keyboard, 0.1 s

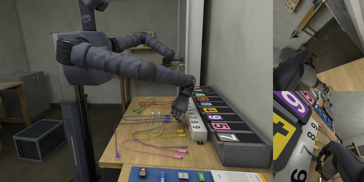R 196 408 803, -23 97 8, -38 -1 -92, 0, tips 15 40 108, 19 51 109, 7 45 63, -10 43 56, -22 42 51. L 186 288 1284, -19 98 -2, 10 0 -100, 71, tips 15 12 123, 15 -104 124, 6 -43 74, -10 -40 67, -21 -39 60. Base. Camera 432, -1 28 96, 100 5 0

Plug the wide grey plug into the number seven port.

R> d3
